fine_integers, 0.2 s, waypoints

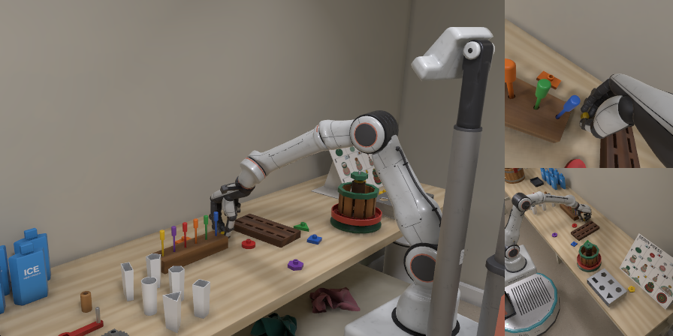R 748 144 22, 1 0 -100, 100 0 1, 12, tips 21 49 177, 34 82 178, 9 81 178, -14 57 92, -30 56 83. Base. Camera -536 1112 734, 73 -62 -29, -64 -77 2
74820,14375,2188,22244,22143,143,1179,2134,4864,17679,3390,8239,17818,906,8107,17807,-1412,5707,9240,-3015,5585,8328,0,0,0

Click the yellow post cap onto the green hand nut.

74838,14364,2290,22239,22141,150,0,2214,5368,17543,3302,7941,17703,905,7902,17703,-1399,5706,8847,-2977,5615,7973,1,4,0
